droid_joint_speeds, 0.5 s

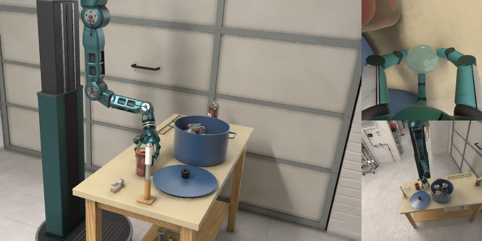R joints -6 -6 89 -37 -65 -111, 376 -28 20, 0 0 -100, -61 79 0, 68, tips 0 -41 153, 38 22 153, -36 21 153. Torso joints 785. Base. Camera 957 -1524 793, -26 91 -33, 95 30 7

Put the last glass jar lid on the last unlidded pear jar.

[0.21, 0.01, 0.87, 0.21, -0.62, -0.68, 0.65, 0.000, 0.011, -0.002, -0.012, -0.006, -0.005, 0.012, -0.006, -0.005, 0.000, 0.000, 0.000, 0.000]
